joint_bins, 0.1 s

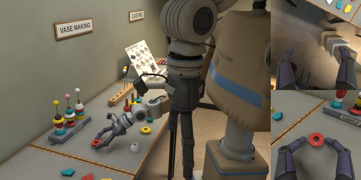R joints 15 -4 -18 63 10 -24 93, 565 -156 20, 81 10 -58, 12 -99 0, 56, tips 0 -36 146, 0 36 147. L joints -16 146 18 119 -51 41 -118, 324 369 370, 0 0 -100, 0 -100 0, 126, tips 0 75 146, 0 -74 147. Torso joints 613. Base. Camera 418 744 640, -3 -93 -38, -100 3 -1

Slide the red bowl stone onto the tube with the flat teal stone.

128 128 128 128 128 128 128 112 128 128 128 128 128 128 128 128 128 128 128 128 128 255 128 128 128 128 128 128 128 128 128 128
